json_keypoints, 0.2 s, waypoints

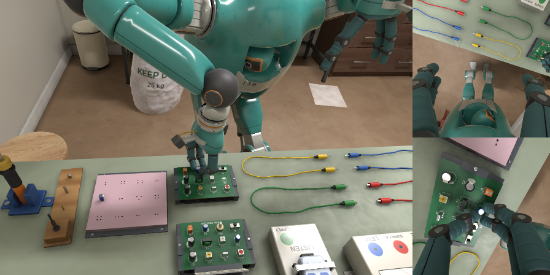R 405 -321 39, -10 -7 -99, -98 -17 11, 1, tips 0 -10 145, 12 10 147, -12 5 145. L 439 -2 297, 0 0 -100, 0 -100 0, 126, tips 0 75 145, 12 -74 147, -12 -74 147. Camera 815 -505 547, -67 32 -68, 37 93 7
{"right": {"points": [416.8, -312.4, 158.2, 415.2, -318.8, 37.9, 394.9, -322.3, 40.2], "thumb": [0.0, -10.5, 144.6], "index": [11.5, 9.8, 147.0], "middle": [-11.5, 4.9, 144.9]}, "left": {"points": [439.2, -2.4, 417.1, 439.1, -75.5, 297.1, 439.1, 70.6, 297.0], "thumb": [0.0, 75.1, 145.4], "index": [11.5, -74.0, 146.6], "middle": [-11.5, -74.0, 146.6]}}

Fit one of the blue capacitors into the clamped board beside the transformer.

{"right": {"points": [416.9, -312.4, 158.3, 415.0, -318.9, 38.1, 395.4, -322.3, 40.2], "thumb": [0.0, -7.5, 143.6], "index": [11.5, 3.6, 144.8], "middle": [-11.5, 4.8, 144.8]}}
